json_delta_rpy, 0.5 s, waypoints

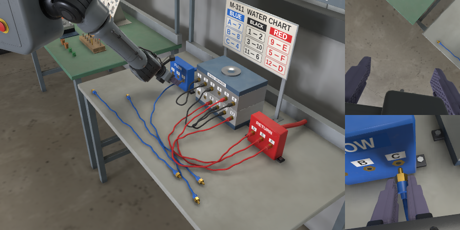R 615 -306 853, 61 -36 -71, -52 -86 0, 18. L 535 396 1439, 0 0 -100, 0 -100 0, 94. Base. Camera -763 -975 1771, 72 36 -59, 44 -90 -1

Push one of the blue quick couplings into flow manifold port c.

{"right": {"position": {"x": 8.6, "y": -3.0, "z": 0.4}, "rotation": {"roll": 0.0, "pitch": 0.0, "yaw": 0.1}, "grip": 0.00}, "left": {"position": {"x": 0.0, "y": 0.1, "z": 0.1}}, "base": {"forward": 0.0, "left": 0.1, "turn_left": 0.0}}
